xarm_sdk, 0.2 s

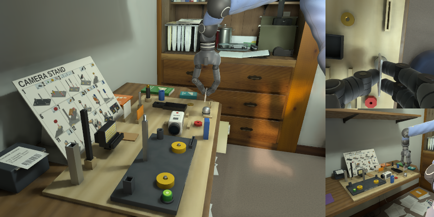R 196 -729 129, -4 3 -100, -66 75 4, 0, tips 0 -10 176, 15 10 178, -15 10 178. Base. Camera 913 -4 461, -51 -77 -39, -83 56 0
arm.set_servo_cartesian([195.6, -728.7, 128.5, 177.4, -0.7, -138.8])
arm.set_gripper_position(0)
arm.move_thumb(0.0, -10.4, 176.1)
arm.move_index(15.2, 9.7, 177.7)
arm.move_middle(-15.2, 9.9, 177.5)
base.move(0.0, 0.0, 0.0)

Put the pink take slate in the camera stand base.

arm.set_servo_cartesian([239.0, -702.0, 129.3, 177.3, -0.2, -138.8])
arm.move_thumb(0.0, 3.1, 169.9)
arm.move_index(15.2, -0.7, 173.4)
arm.move_middle(-15.2, 0.1, 173.3)
